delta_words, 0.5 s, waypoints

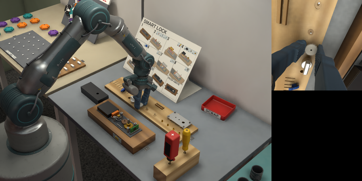R 3 1127 1361, -10 99 -9, -74 -13 -66, 28. Camera 1158, 0 61 80, 100 1 0

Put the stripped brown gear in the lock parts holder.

R left 2 up 11 near 2 open 10
